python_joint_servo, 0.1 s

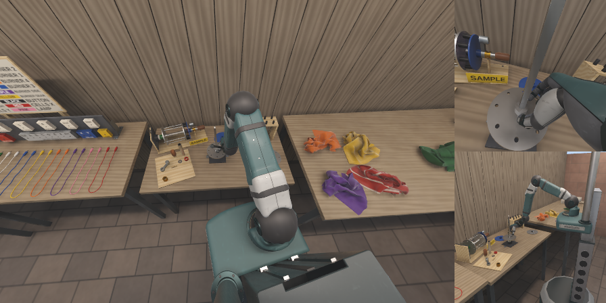R joints -2 56 113 -34 38, 616 50 103, 21 38 -90, 88 -47 1, 23, tips 15 20 124, 15 74 126, 6 44 74. Torso joints 704. Camera 11 154 926, 56 -15 -82, -26 -96 0
arm.servo_j([-0.031, 0.983, 1.971, -0.585, 0.669])
arm.gripper.move(0.023)
arm.move_thumb(0.015, 0.020, 0.124)
arm.move_index(0.015, 0.074, 0.126)
arm.move_middle(0.006, 0.044, 0.074)
torso.move(0.704)

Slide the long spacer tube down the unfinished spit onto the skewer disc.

arm.servo_j([-0.015, 0.910, 2.083, -0.623, 0.666])
arm.move_thumb(0.014, 0.021, 0.124)
arm.move_index(0.015, 0.073, 0.125)
arm.move_middle(0.006, 0.044, 0.073)
